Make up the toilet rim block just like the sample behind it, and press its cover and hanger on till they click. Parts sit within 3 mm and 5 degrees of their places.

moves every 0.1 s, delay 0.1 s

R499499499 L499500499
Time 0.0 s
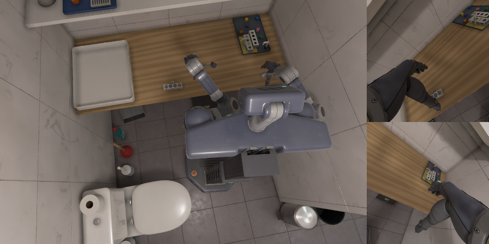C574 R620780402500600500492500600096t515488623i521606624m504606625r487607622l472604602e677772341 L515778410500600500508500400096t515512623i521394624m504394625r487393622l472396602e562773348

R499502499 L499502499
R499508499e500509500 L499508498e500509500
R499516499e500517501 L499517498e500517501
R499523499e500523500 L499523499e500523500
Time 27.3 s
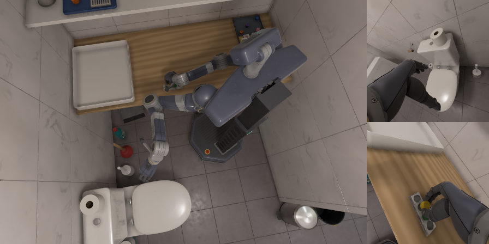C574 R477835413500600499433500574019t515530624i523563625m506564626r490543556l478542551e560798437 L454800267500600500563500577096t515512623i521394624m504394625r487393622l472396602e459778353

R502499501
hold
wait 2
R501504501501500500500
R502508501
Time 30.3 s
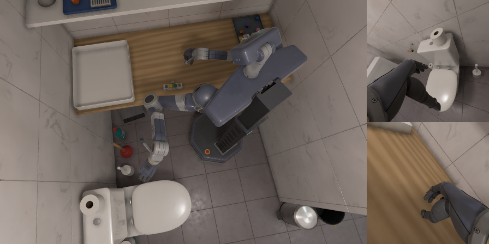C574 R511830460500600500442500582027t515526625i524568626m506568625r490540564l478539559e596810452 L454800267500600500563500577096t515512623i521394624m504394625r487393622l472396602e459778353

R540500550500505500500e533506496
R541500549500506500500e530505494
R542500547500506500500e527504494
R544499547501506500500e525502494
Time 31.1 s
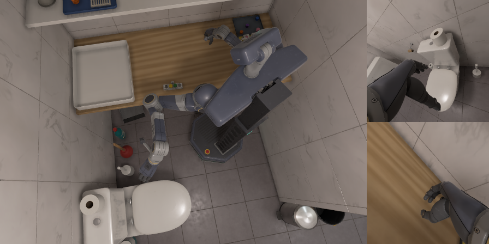C574 R547830502500600500457500590027t515526625i524568626m506568625r490540566l479539559e621814448 L454800267500600500563500577096t515512623i521394624m504394625r487393622l472396602e459778353

R551500539501505500500e520496499
R552499538501506499500
R552499536500506500500
R553500534500506500500
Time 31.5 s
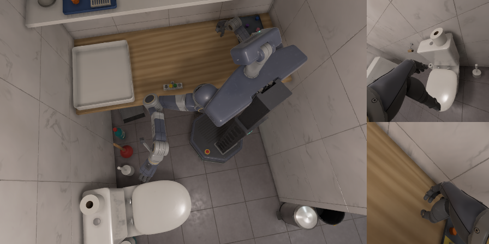C574 R569830519500600500464500593027t515526625i524568626m506568625r490540566l479539559e629813447 L454800267500600500563500577096t515512623i521394624m504394625r487393622l472396602e459778353

R554500533500506500500e516493502
R555499532500506500500e517491504
R556499531500506500500e516490505
R556500530501505500500e515489506
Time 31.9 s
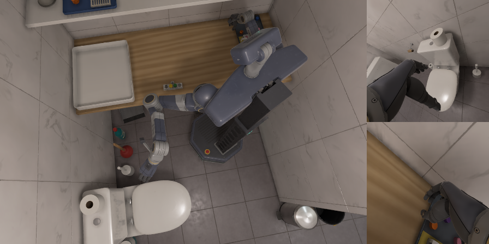C574 R592830534500600500473500596027t515526625i524568626m506568625r490540566l479539559e636810448 L454800267500600500563500577096t515512623i521394624m504394625r487393622l472396602e459778353

R556500530501505500500e515488508
R556499530500506500500e514486511
R556499530500505500500e513483513
R555499530501504500500e512481515
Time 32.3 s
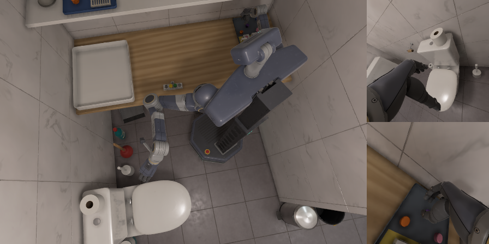C574 R616830548500600499481500598027t515526625i524568626m506568625r490540566l479539559e642805451 L454800267500600500563500577096t515512623i521394624m504394625r487393622l472396602e459778353

R554500530501503500500e511479517
R548504527501502499500e507479517
R539507523e503481516
R525509516500501500500e500487512
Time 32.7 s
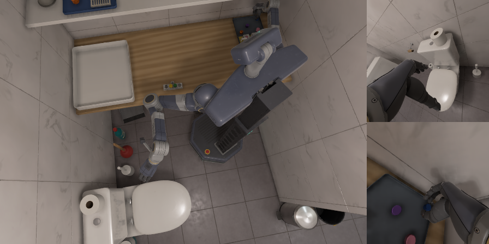C574 R638831561500600500484500599027t515526625i524568626m506568625r490540566l479539559e647796458 L455800267500600500563500577096t515512623i521394624m504394625r487393622l472396602e459778353

R513509509e498493507
R505506503
hold
hold
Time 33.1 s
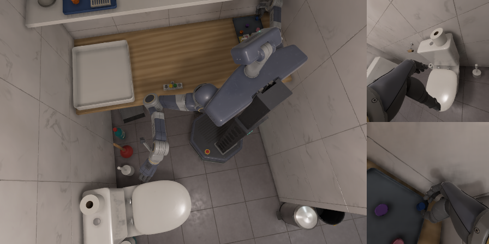C574 R643835565500600500485500599027t515526625i524568626m506568625r490540566l479539559e647791462 L454800267500600500563500577096t515512623i521394624m504394625r487393622l472396602e459778353

hold
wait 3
R499499499
hold
hold
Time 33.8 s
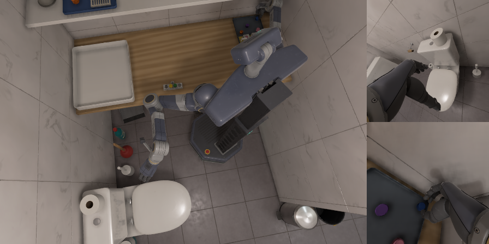C574 R643835564500600500485500599027t515526625i524568626m506568625r490540566l479539559e647792462 L455800267500600500563500577096t515512623i521394624m504394625r487393622l472396602e459778353

hold
R500507500501500500500
R500515501
R500517501
R500514500
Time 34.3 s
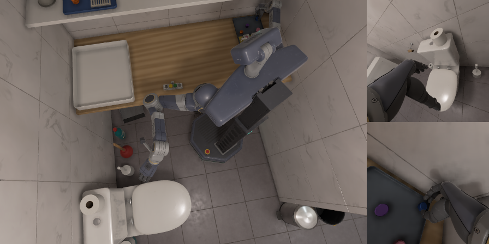C574 R643838565500600500485500599027t515526625i524568626m506568625r490540566l479539559e646793462 L455800267500600500563500577096t515512623i521394624m504394625r487393622l472396602e459778353

R500508499
hold
hold
hold
hold
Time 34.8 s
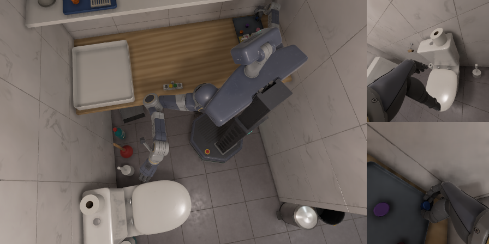C574 R643842565500600501485499599027t515526625i524568626m506568625r490540566l479539559e645793462 L455800267500600500563500577096t515512623i521394624m504394625r487393622l472396602e459778353

Rt500506500i500494500m500496500
hold
Rt500506500i500494500m500496500
Rt500502500i500498500m500499500
Rt500507498i499496499m500497499
Rt501513496i498494498m500495498r500500497l500500498
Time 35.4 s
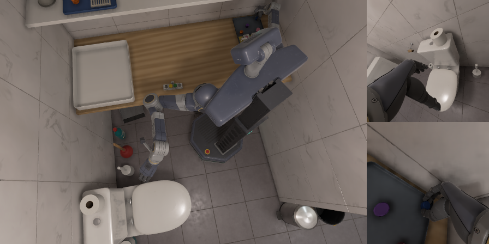C574 R643842565500600501485499599020t515529625i524563626m506565626r490540566l479539559e645793462 L454800267500600500563500577096t515512623i521394624m504394625r487393622l472396602e459778353

Rt501516495i498492497m500493497l501500497
Rr500500497
Rr500500497l501501497
hold
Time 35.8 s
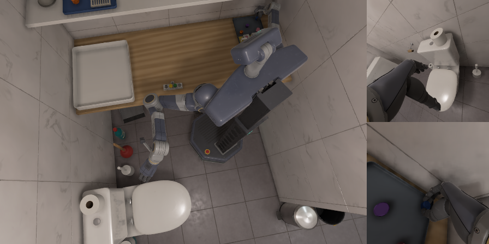C574 R643842565500600500485500599018t515530624i524562626m506565625r490540563l479539557e645793462 L455800267500600500563500577096t515512623i521394624m504394625r487393622l472396602e459778353

Rr500500497l500500498
Rr500500497l500500498
hold
R500495499r500501498l500501498
